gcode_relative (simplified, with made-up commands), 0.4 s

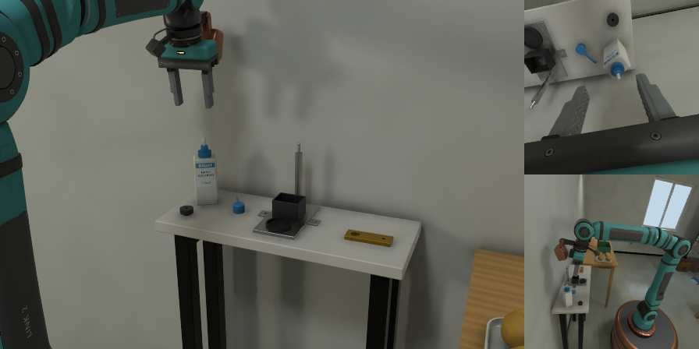R 644 -15 247, 16 -1 -99, 9 100 0, 58. Camera -397 -452 506, 90 25 -35, 27 -96 -1

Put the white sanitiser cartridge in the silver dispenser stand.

G91 G1 X31.9 Y1.2 Z-53.1 A-0.3 B-3.8 C-2.2 S49.4
